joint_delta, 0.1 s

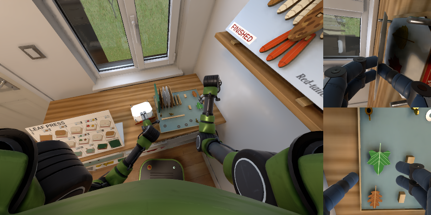R joints 7 19 101 -31 -98 -128, 581 -331 921, 2 7 -100, -35 93 6, 54, tips 0 -36 145, 12 35 147, -12 35 146. L joints -38 -18 120 -31 -83 60, 471 138 891, 89 38 -24, -22 -10 -97, 0, tips 0 8 144, 12 -6 146, -12 -6 146. Torso joints 607. Base. Head 1 59. Camera 101 0 1598, 52 1 -85, 1 -100 0

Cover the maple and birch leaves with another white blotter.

R500500500500500500501t500500500i500500500m500500500 L498497480498520513500t500492497i500506497m500507497 B500500500
